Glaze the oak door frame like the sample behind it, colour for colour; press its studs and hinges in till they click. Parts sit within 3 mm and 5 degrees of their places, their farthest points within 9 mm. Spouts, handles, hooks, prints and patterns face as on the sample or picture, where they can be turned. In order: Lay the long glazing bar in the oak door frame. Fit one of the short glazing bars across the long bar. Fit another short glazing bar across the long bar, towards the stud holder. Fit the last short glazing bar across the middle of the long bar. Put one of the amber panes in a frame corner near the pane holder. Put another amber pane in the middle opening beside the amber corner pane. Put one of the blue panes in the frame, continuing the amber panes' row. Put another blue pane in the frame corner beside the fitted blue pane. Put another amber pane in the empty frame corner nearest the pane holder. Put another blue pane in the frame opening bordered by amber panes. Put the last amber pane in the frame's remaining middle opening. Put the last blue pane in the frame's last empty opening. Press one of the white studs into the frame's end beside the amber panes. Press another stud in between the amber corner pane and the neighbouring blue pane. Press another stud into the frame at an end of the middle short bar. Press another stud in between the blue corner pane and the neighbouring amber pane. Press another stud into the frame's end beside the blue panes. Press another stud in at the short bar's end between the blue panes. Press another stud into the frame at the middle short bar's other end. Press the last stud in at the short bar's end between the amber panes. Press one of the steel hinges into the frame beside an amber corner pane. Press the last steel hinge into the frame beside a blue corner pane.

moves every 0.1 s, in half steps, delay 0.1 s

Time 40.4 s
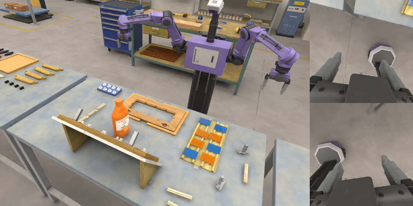C538 R444667644500600500410500543094e528603638 L682662491500600500410500543094e659601572

hold
R500494500 L500494500
R500482500e500482500 L500482500e500482500
R500464500e500464500 L500464500e500464500
R500446500e500448500 L501446502e500448500
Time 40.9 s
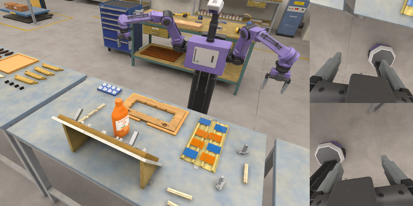C538 R444665644500600500410500543094e528602638 L682660491500600500410500543094e659601572

R501434502e501444502 L501436502e503444501
R501436502e501444502 L501436502e503444501
R500442500e501446502 L500442500e503446501
R500448500e500448500 L500448500e500448500
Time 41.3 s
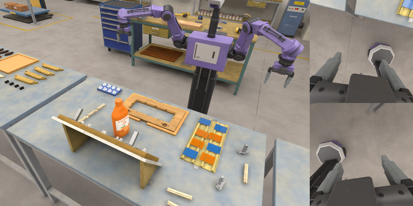C538 R444655644500600500410500543094e528593638 L682650491500600500410500543094e660592572

R499454498e499450498 L499454498e499450498
R500466500e498454497 L500466500e496454498
hold
hold
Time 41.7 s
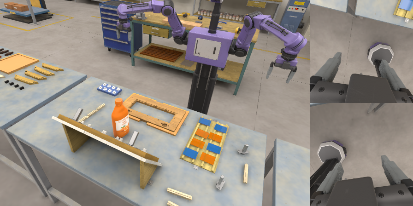C538 R444647644500600500410500543094e528584638 L682642491500600500410500543094e660583572

hold
hold
hold
hold
E501501
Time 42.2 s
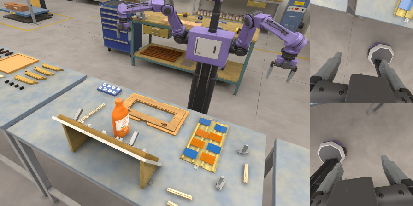C538 R444647644500600500410500543094e528583638 L682642491500600500410500543094e659581572

E509514
E521535
E531552
E530551
hold
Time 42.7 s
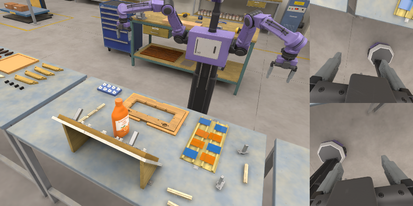C538 R444647644500600500410500543094e528583638 L682642491500600500410500543094e659581572

hold
hold
hold
hold
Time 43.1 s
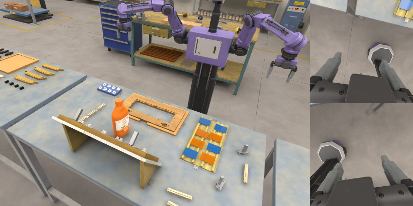C538 R444647644500600500410500543094e528583638 L682642491500600500410500543094e659581572

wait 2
B502500499
B507500497
B516500493
B526500489
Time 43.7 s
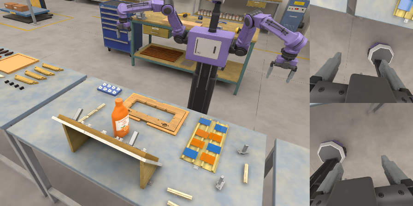C538 R444647644500600500410500543094e527583637 L681642490500600500410500543094e659581571

B536500485
B544499482
B551499479
R497502499 B557499477
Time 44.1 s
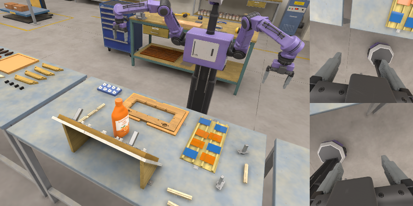C538 R437647638500600500412500547094e520583629 L666642473500600500412500547094e649581557

L497500499 B562499476
B567498473
B570498471
B571498471
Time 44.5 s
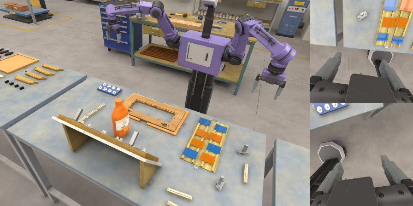C538 R424647628500600500416500554094e507583613 L640642447500600500416500554094e630581533

B571498472
B571498472
B569498473
B565498475
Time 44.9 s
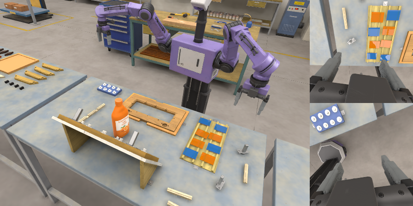C538 R408647618500600500421500561094e490583597 L608642419500600500421500561094e606582506

B560499476
B555499479
B548499481
B540499483
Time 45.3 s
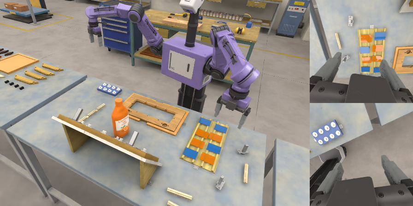C538 R395647611500600500425500566094e475583584 L581642399500600500425500566094e584582485

R503498503 L505498503 B531499488
B522499492
B513500496
hold
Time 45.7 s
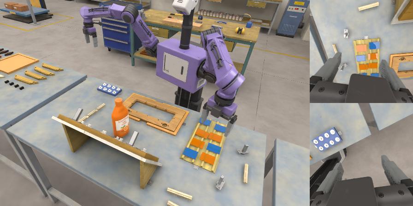C538 R388648608500600500427500569094e466583577 L567642389500600500427500569094e571582474

hold
hold
hold
hold
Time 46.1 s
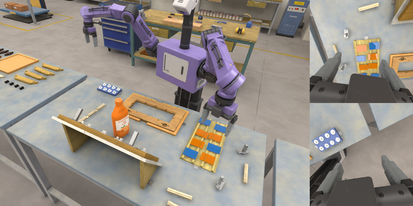C538 R388647608500600500427500569094e465583576 L567642390500600500427500569094e570582473

hold
hold
hold
hold
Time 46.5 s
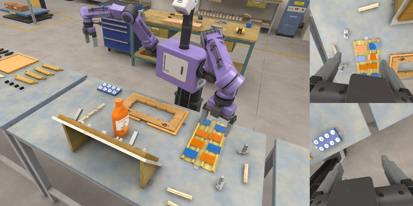C538 R388647608500600500427500569094e465583577 L567642389500600500427500569094e570582473

hold
hold
hold
R499502496
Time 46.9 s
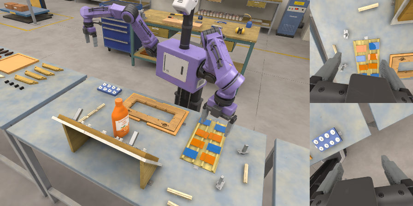C538 R388647608500600500427500569094e465583577 L567642389500600500427500569094e570582473

R496508487503498497500
R489518471506496495500e492508491
R483530453510494493500e485514487
R476546431513492490500e479518481
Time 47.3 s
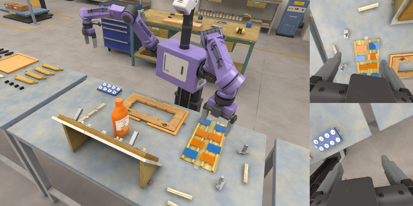C538 R387649605502600502426500568094e465583576 L567642389500600500427500569094e570582473

R473560410517488489500e474526472
R472572389520486489500e470532468
R474584371521484491500e467540465
R477594354520482492500e466546461
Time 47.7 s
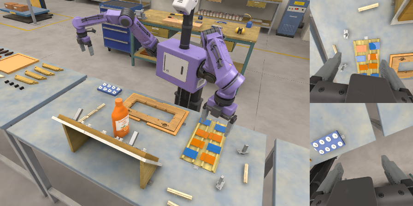C538 R383659590508599513422498562094e460587572 L567642389500600500427500569094e570581473

R486604340517480495500e464552459
R495610326514480498500e466556458
R508612316510480502500e467558459
R520610308504482504500e470560460
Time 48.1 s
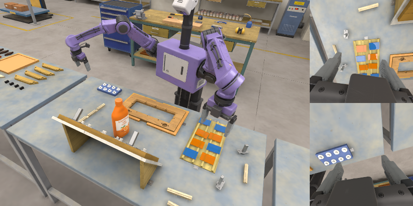C538 R380677562509597525415494553094e454596565 L567642389500600500427500569094e570582473

R532604307498486507500e473562462
R542596309491490508500e476564465
R548586315486494508500e481562471
R552572325480496508500e482558473
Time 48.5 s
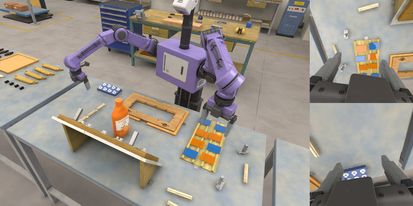C538 R385695530503597525411491546094e450607558 L567642389500600500427500569094e570581473

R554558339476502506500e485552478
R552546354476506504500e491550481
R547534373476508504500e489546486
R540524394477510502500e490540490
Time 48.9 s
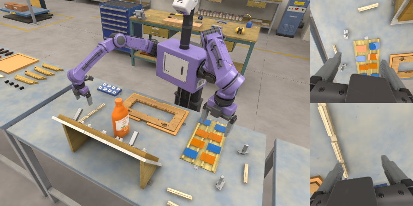C538 R394705503500599513412494547094e447617553 L567642389500600500427500569094e570582473

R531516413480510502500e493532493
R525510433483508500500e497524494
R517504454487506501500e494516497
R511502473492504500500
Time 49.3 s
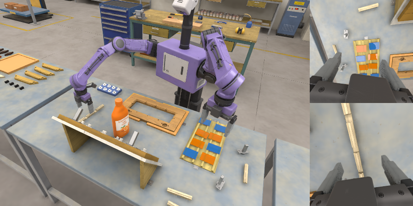C538 R400708488500600503415499552094e446623551 L567642389500600500427500569094e570582473

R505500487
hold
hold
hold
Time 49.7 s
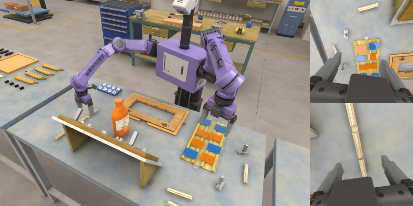C538 R401708486500600500416500554094e445625551 L567642389500600500427500569094e570581473

R500478500500506500500
R497456506500510500500
R478442529500514500500
R455446557500514500500
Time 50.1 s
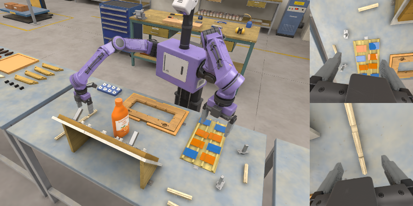C538 R400704486500600500418500557094e446623551 L567642389500600500427500569094e570581473

R433464583500516500500
R422482595500516500500
R418494600500516500500
R421498597501514499500
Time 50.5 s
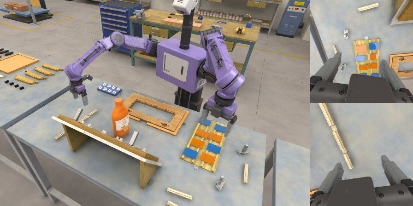C538 R389698499500600500423500564094e443619559 L567642389500600500427500569094e570581473

R431498582501514499500
R447500564500514500500
R469500537
R485500519501506501500
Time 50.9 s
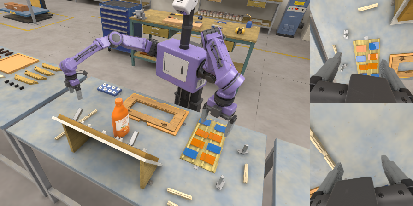C538 R378698513500600500429501570094e439621566 L567642389500600500427500569094e570581473

hold
hold
R501500499500500500500
hold
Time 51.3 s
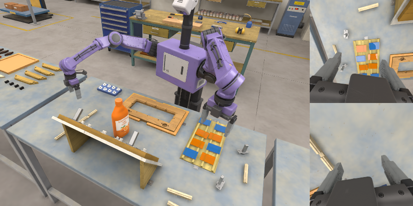C538 R377698514500600500430500571094e439621566 L567642389500600500427500569094e570581473

B500500504
B499500517
R501500499 L503500500 B498500536
R504498496 B497500553
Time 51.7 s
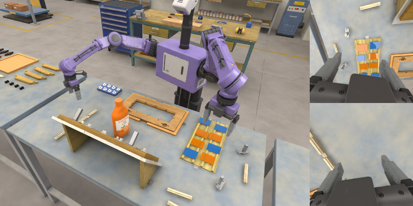C538 R378698509500600500428500569094e439621565 L571642390500600500425500567094e572581473

L510502497 B497500562
R506496495 L509502498 B497500564
B497500560
B498500549
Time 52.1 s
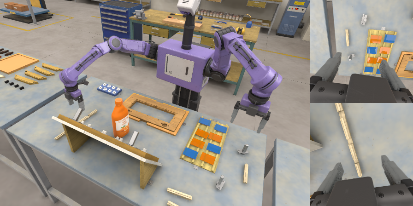C538 R392697478500600500417500555094e441621545 L604642395500600500415500552094e587581477

R495502503 B499500533
R495502503 L494498501 B499500514
R496502505 L493498499
R496502504 L493498499
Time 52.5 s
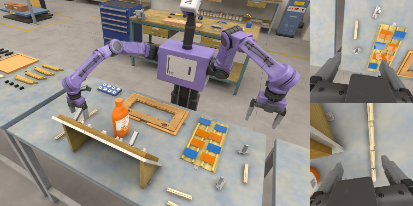C538 R400698464500600500412500548094e444621532 L617642400500600500411500545094e596581481

R497500504
hold
hold
R492512506500502500460
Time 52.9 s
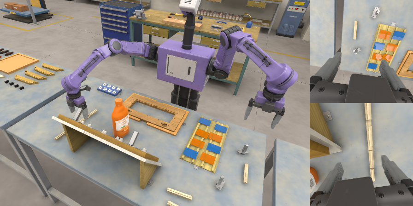C538 R399698465500600500412500548094e443621533 L616642399500600500411500545094e596581481

R479530515500504500460
R463554525500506500460
R458570528500508500477
R467572523500508500500
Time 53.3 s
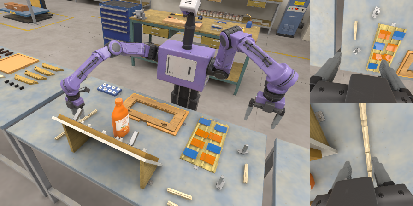C538 R395703468500600500414500550039e442623533 L616642399500600500411500545094e596581481

R482562514500506500500
R494538505
R498518501
hold
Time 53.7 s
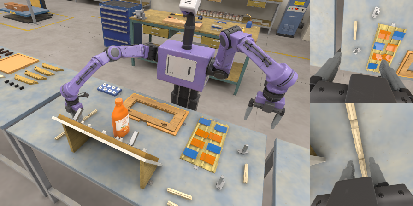C538 R392713470500600500415500553038e441630532 L616642399500600500411500545094e596581481

hold
hold
R497526495500502500500
R495548489
R496550488
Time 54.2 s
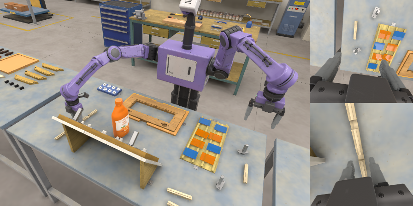C538 R391714470500600500416500553038e441632532 L616642399500600500411500545094e596581481

R496532493
hold
hold
hold
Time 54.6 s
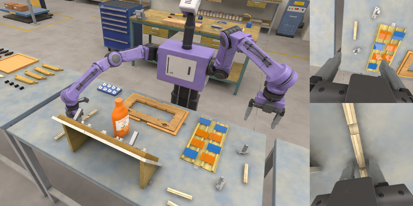C538 R391721469500600500416500554038e442638529 L616642399500600500411500545094e596581481

R500500500501500502462
hold
hold
hold
